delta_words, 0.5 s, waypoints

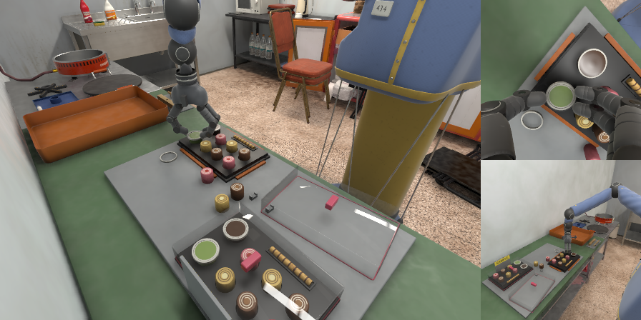R -160 434 730, 0 100 0, 98 0 -19, 44, tips 0 -35 159, 15 31 160, -15 31 160. Camera 490, -1 60 80, 100 2 0

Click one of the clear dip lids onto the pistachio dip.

R right 1 down 13 tipaway 0 close 15t500503499i500497499m500497499
